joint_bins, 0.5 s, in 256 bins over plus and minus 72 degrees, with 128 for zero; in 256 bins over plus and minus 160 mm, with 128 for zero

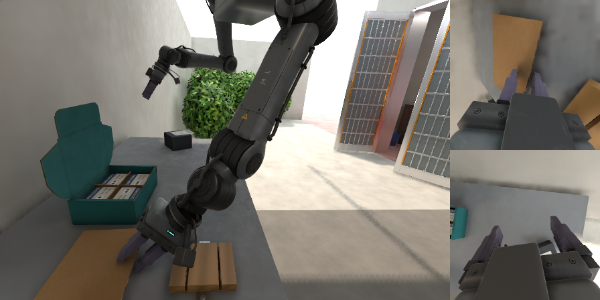R joints -25 24 -11 127 -12 -66 34, 374 -228 275, 53 3 -85, 5 -100 0, 94. L joints 4 44 -50 47 5 17 -36, 410 484 29, 69 -16 -71, -69 14 -71, 30. Torso joints 679. Base. Camera 360 835 362, -32 -89 -32, -94 33 5

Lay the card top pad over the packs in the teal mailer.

128 128 128 128 128 128 128 255 130 127 128 127 127 128 128 80 128 128 128 128
